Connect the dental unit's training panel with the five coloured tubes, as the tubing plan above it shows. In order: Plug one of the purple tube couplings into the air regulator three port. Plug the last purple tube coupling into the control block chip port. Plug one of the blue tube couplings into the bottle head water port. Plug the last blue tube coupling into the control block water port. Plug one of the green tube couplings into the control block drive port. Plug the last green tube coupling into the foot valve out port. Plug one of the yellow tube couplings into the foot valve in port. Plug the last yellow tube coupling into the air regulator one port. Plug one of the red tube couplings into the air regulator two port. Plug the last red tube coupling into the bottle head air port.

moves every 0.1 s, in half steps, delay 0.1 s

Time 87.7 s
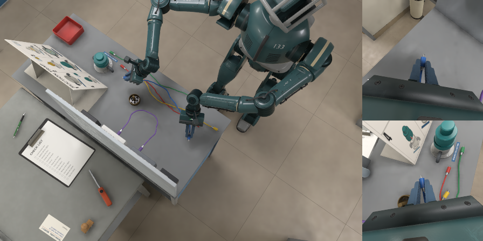C573 R444865416439579504507500600012e486813487 L519874346489579439401500517013e595808362

R562450426500470500500 L500436494500508500500
R565456422500470500500 L507438485500510500500
R566462419502470501500 L516442478502514501500
R567466417502468501500 L523448469502516501500
R567470417502468501500 L526454464500516500500
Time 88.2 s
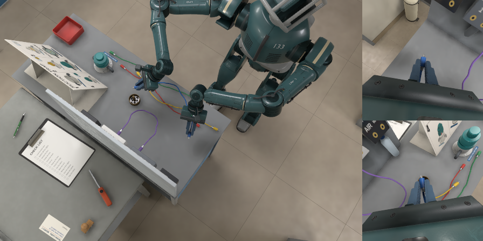C573 R461853395439579488479498598012e486811474 L521857342483579441404499527013e603798355

R569474417500468500500 L529460461500516500500
R569476417500468500500 L531466457500518500500
R570476415502468501500 L534470454502518501500
R570476415502468501500 L536472455502516501500
R570478415500468500500 L536474455502516501500
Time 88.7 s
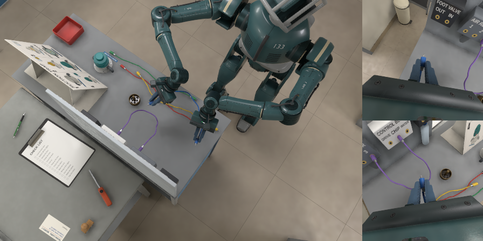C573 R480846373445579472451496587012e489809457 L529847331473579445409498542013e618792345

R569478417500468500500e522476440 L536474455500516500500
R570478415502468501500e526472439 L536472455500516500500
R570476415502468501500 L536474455500518500500
R568480419502470501500 L536478455502516501500
R558478431500474500500 L528476461502514501500
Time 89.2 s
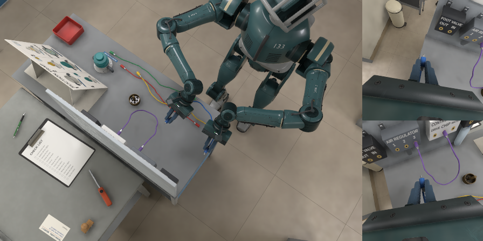C573 R498840349455579458427495568012e497804440 L539840319464579450417498556013e634790338

R545486447500480500500 L522482471500510500500
R522492471497488501500 L511490485500506500500
R507498492
L500500500
hold
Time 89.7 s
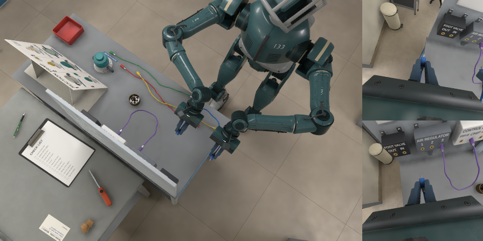C573 R506837340460578452419495559012e500803435 L542837313461579453421497562013e639790337

R500500500
hold
hold
L499502502
hold
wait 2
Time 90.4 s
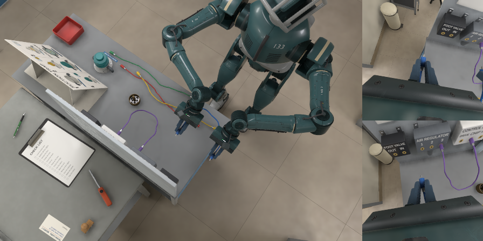C573 R506837340460578452419495559012e500803435 L542837314461579453421497561013e639790337

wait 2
B500499500
B500497500
B501494500
L500500500 B502490500
B503486500
B503483500
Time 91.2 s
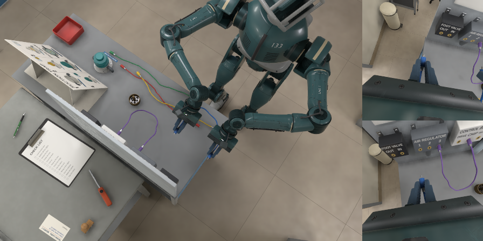C573 R503837342460578452419495559012e496803437 L539837315461579453421497561013e635790339

B503480500
B504477500
B505475500
B505472500
B505470500
